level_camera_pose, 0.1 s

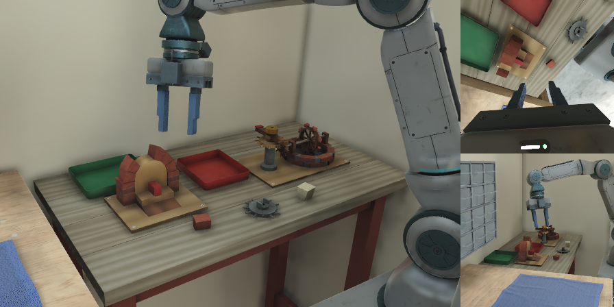R -82 317 791, -2 96 -28, 94 -7 -32, 47. Camera 497, 2 42 91, 100 -4 0
R479579448498596472594493468047

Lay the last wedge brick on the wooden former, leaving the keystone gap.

R483586444502595469598493484047
